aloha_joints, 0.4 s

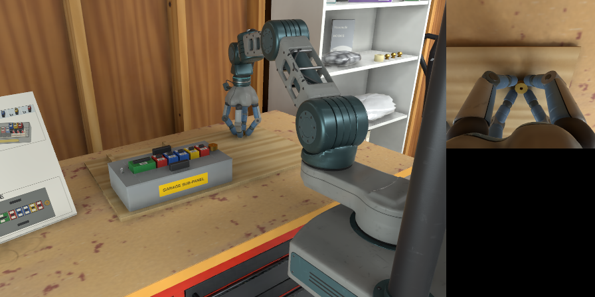R joints -1 18 49 63 0 69 123, 704 -144 28, 0 0 -100, -77 -64 0, 26, tips 0 -22 158, 22 0 158, 0 23 158, -23 0 158. Torso joints 577. Base. Camera -246 622 476, 75 -54 -39, -59 -81 -1
[-0.018, 0.315, 0.850, 1.091, 0.003, 1.202, 2.142, 0.16, 0.000, -0.022, 0.158, 0.022, 0.000, 0.158, 0.000, 0.023, 0.158, -0.023, 0.000, 0.158, 0.577, 0.000, 0.000, 0.000]

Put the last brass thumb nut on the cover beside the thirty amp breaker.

[-0.017, 0.313, 0.843, 1.084, 0.003, 1.215, 2.144, 0.04, 0.000, -0.017, 0.157, 0.016, 0.000, 0.156, 0.000, 0.017, 0.156, -0.016, 0.000, 0.156, 0.577, 0.000, 0.000, 0.000]
